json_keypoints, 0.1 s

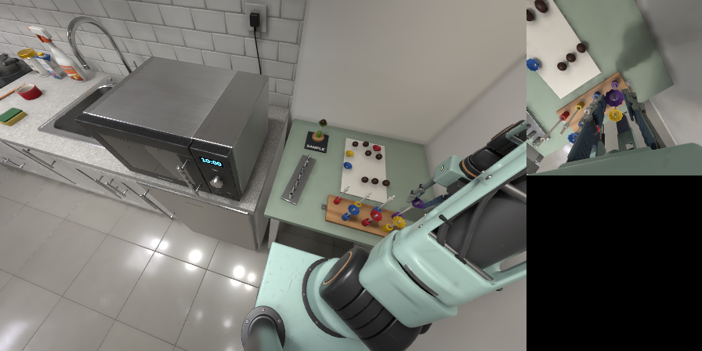R 377 -265 164, 0 0 -100, -30 -95 0, 38. Camera -14 155 722, 51 15 -85, 29 -96 0
{"arm": {"points": [376.7, -264.4, 283.6, 385.7, -237.1, 163.5, 367.9, -292.8, 163.7]}}

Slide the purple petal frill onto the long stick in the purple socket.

{"arm": {"points": [376.6, -264.4, 283.8, 387.4, -232.0, 163.7, 366.3, -298.1, 163.9]}}
